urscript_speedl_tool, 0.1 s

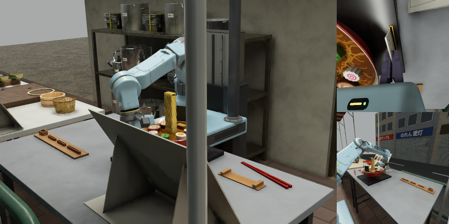R -115 456 1133, 14 98 -14, -71 0 -70, 1. Base. Camera 540, -1 29 96, 100 3 0

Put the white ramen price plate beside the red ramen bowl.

speedl(in_tool([0.016, 0.010, 0.011, -0.02, -0.25, -0.02]), a=5)
rq_move(254)
set_base([0.000, 0.000, 0.00])
